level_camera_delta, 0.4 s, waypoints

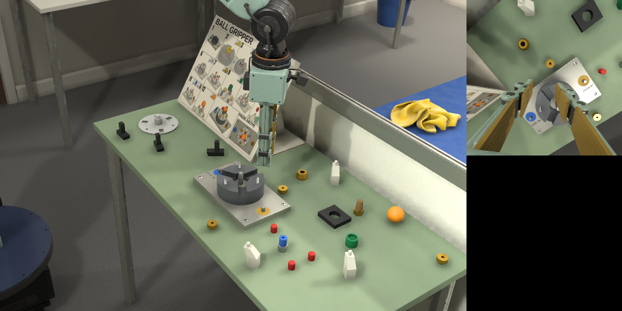R 90 817 1267, -1 100 0, -19 0 -98, 49. Base. Camera 1693, 1 55 84, 100 -1 0

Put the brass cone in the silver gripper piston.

R594542549500500499500 B500500500
